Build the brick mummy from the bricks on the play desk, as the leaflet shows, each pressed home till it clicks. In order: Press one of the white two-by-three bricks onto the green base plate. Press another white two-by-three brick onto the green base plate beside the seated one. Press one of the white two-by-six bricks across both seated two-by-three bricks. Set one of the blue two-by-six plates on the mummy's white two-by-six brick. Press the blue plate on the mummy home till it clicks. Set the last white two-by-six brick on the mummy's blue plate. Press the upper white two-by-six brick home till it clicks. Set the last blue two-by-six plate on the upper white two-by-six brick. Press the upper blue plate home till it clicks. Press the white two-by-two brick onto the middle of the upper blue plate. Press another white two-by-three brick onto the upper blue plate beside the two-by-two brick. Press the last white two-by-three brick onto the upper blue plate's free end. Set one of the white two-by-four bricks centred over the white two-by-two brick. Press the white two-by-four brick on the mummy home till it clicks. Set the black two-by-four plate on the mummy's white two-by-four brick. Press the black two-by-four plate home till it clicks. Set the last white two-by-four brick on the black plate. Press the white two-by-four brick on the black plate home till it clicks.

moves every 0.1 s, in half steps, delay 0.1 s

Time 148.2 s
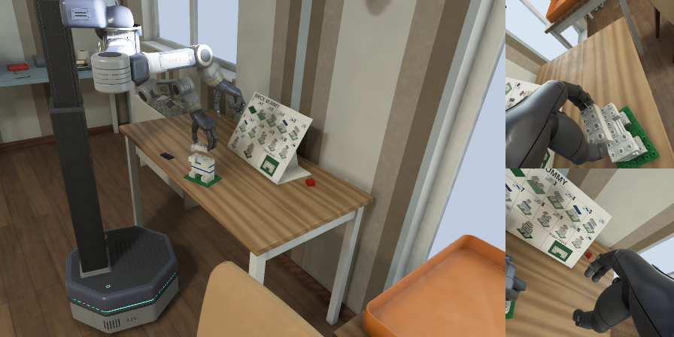C528 R490614563500600500587500549053t515513624i524581625m506581625r490540566l479539560e419564488 L464658588500600500417500556058t516490625i523416625m507416625r490458556l478458551e396628662

L498520502
hold
hold
hold
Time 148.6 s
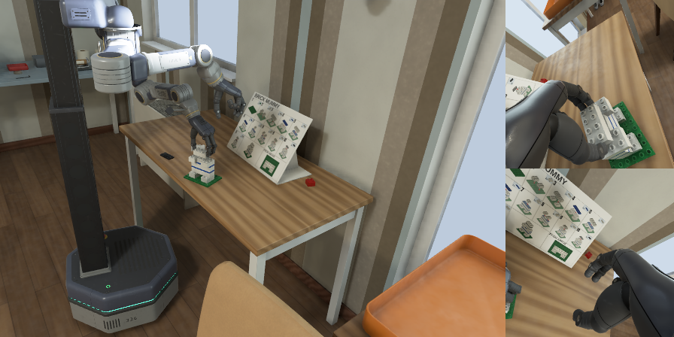C528 R490614563500600500587500549053t515513624i524581625m506581625r490540566l479539560e419564488 L464663588500600500416500555058t516490625i523416625m507417625r490458556l478458551e393629662

hold
L500500500498500500500
L502504500496502502500
L502506502
L500508502
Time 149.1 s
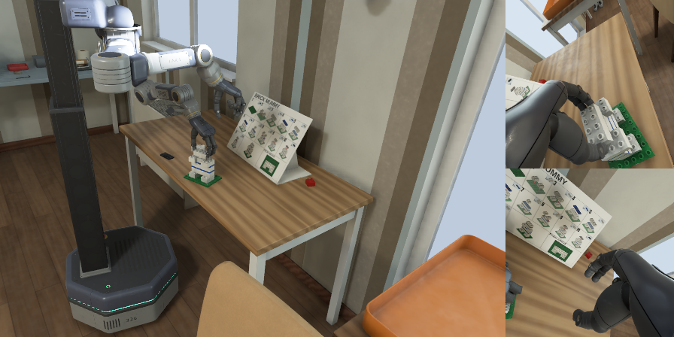C528 R490614563500600500587500549053t515513624i524581625m506581625r490540566l479539560e419564488 L464664588499600498417500555058t516490625i523416625m507417625r490458556l478458551e393629662

L498506500
L498504500
hold
hold
L498506502t502465492i499516498m499516497r500499500
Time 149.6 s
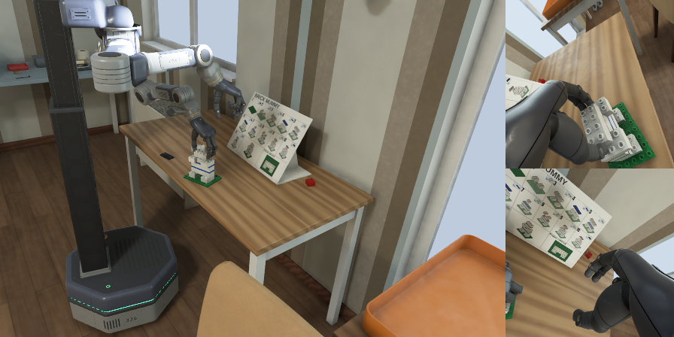C528 R490614563500600500587500549053t515513624i524581625m506581625r490540566l479539560e419564488 L464665588499600498417500555058t516490625i523417625m506417625r490458556l478458551e393629662

L496510502t502462491i499518498m499517497
L496514502t503460490i499519498m499519496
L494518504i499520497
L494522504
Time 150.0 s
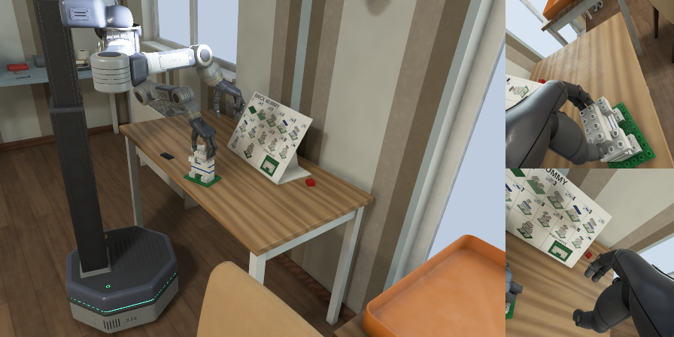C528 R489614563500600500587500549053t515513624i524581625m506581625r490540566l479539560e419564488 L464665588500600498417501556057t515489624i524417625m506417625r490457556l478458551e393629662

L494526504
L492530504
L492532504
hold
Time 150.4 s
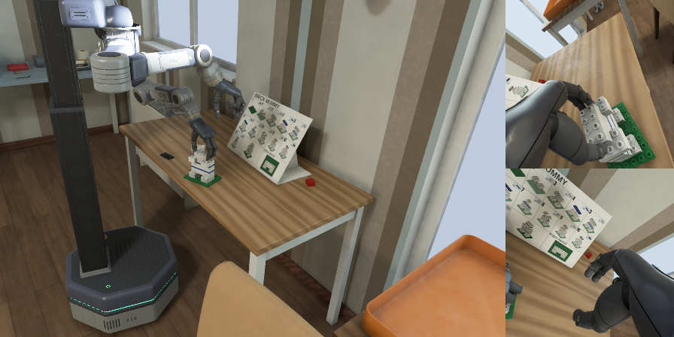C528 R489614563500600500587500549053t515513624i524581625m506581625r490540566l479539560e419564488 L464666588501600497417502555057t515489624i524417625m506417625r490457556l478458551e392629662

hold
L492522504t502470495i499515499m500514498
L494516502t500489500i500505500m500505500
L496510502t500501500i500499500m500499500
L496506502t500502500i500498500m500498500
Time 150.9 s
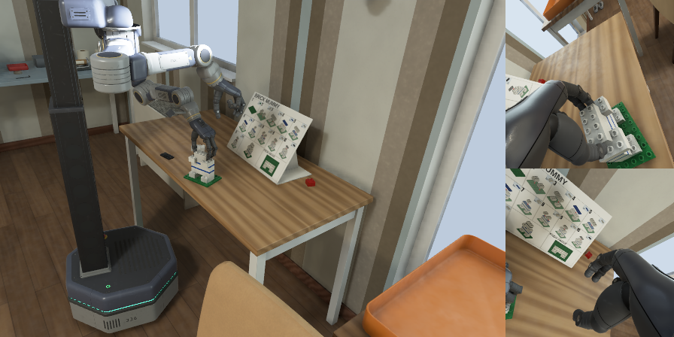C528 R490614563500600500587500549053t515513624i524581625m506581625r490540566l479539560e419564488 L464666588500600498417501555058t515490624i524417625m506417625r490457556l478458551e392629662

L496500502t500502500i500497500m500497500
L496496502t500503500i500496500m500496500
Lt500506500i500494500m500493501r500501502l500501504
L498494500t500503500i500497500m500496501r500502506l500501503
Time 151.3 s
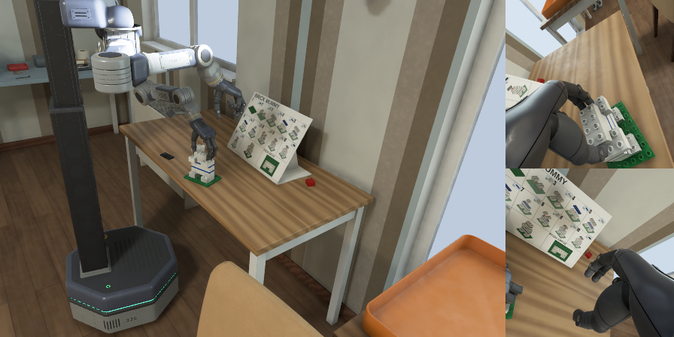C528 R490614563500600500587500549053t515513624i524581625m506581625r490540566l479539560e419564488 L464666588499600498417500556065t515493624i524414625m506414625r490457556l478458551e393629662

L498488500t500501500m500499500r500501504l501502506
L498480500t500499500i500501500m500502500r500501503l501501503
L498472502t500499500r500500502l500500503
L498470502t500499500l500500502
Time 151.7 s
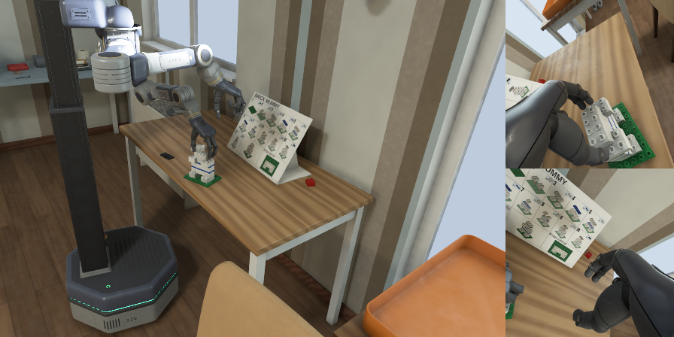C528 R490614563500600500587500549053t515513624i524581625m506581625r490540566l479539560e419564488 L464664588499600498417500555071t515496624i524410625m506410625r490459561l478461556e393629662

L498480502r500500502
Lr500500502
Lr500500502l501500501
Lr500500502
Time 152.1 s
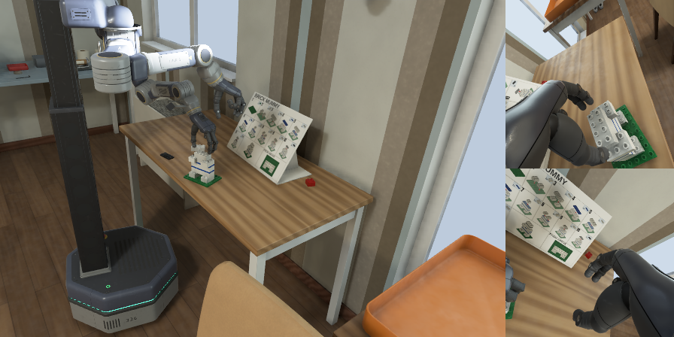C528 R490614563500600500587500549053t515513624i524581625m506581625r490540566l479539560e419564488 L464659588499600498417500555070t515496624i524411625m506411625r490459564l478461558e394628662

Ll500500501
L502496498498500496500r500501501
L508490492498500494500r500501501
L515490487496500492500
L523492481495500490500
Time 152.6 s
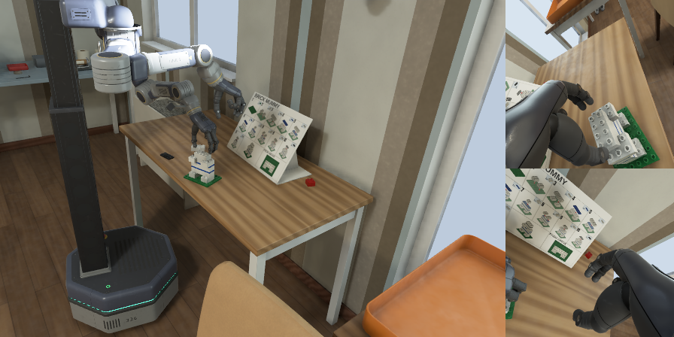C528 R490614563500600500587500549053t515513624i524581625m506581625r490540566l479539560e419564488 L466659587501600498417502555070t515496624i524411625m506411625r490460566l478461559e395628661

L525494481493500488500
L523494481493500488500
L517494487495500490500
L511496491496498494500
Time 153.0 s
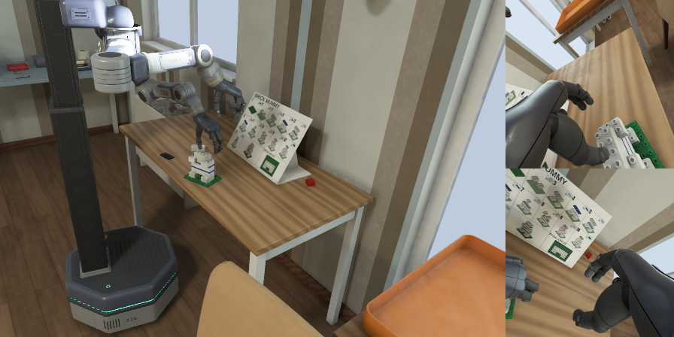C528 R490614563500600500587500549053t515513624i524581625m506581625r490540566l479539560e419564488 L471657583509599493417512555070t515496624i524411625m506411625r490460566l478461559e397627660

L504498496
L500498500500500498500
hold
hold
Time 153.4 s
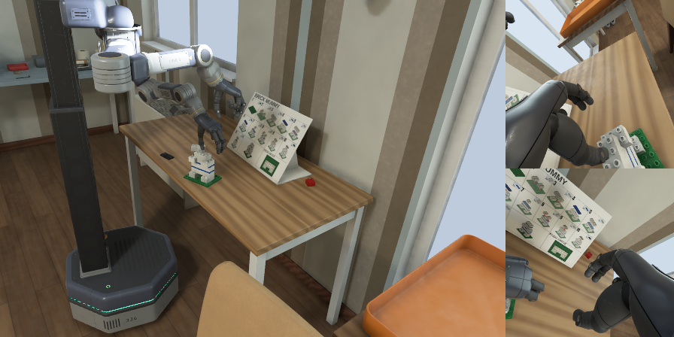C528 R490614563500600500587500549053t515513624i524581625m506581625r490540566l479539560e419564488 L473657581512599492417515555070t515496624i524411625m506411625r490460566l478461559e397627660

L498510502
L500520504
L498520504
L498514502
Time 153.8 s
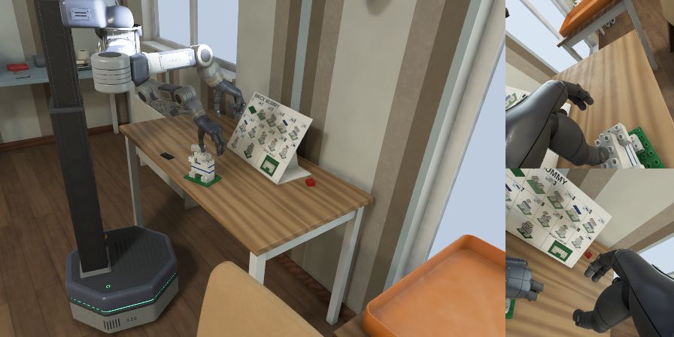C528 R490614563500600500587500549053t515513624i524581625m506581625r490540566l479539560e419564488 L474660582512599492417515555070t515496624i524411625m506411625r490460566l478461559e397627660

L496512500
L496514502
L496520502
L496526502
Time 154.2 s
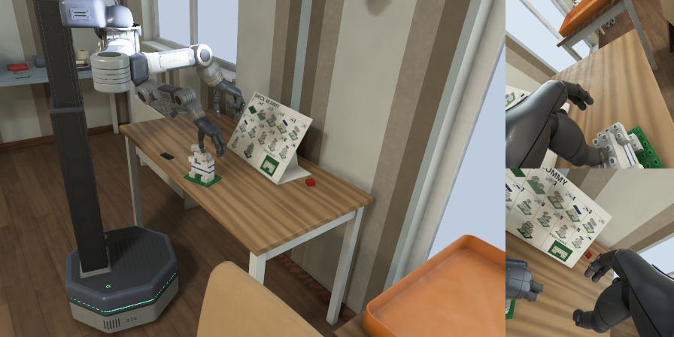C528 R489614563500600500587500549053t515513624i524581625m506581625r490540566l479539560e419564488 L474661581513599492418515555070t515496624i524411625m506411625r490460566l478461559e396627660

L496530502
L494536504t501499501
L494540504
L494546504t502498501
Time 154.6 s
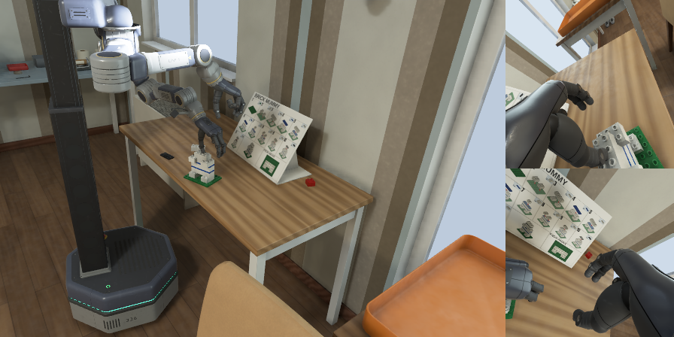C528 R489614563500600500587500549053t515513624i524581625m506581625r490540566l479539560e419564488 L474661581512599492418514555070t514496624i524411625m506411625r490460566l478461559e397627659

L492552506
L492556506t503497501
hold
Lt504497502
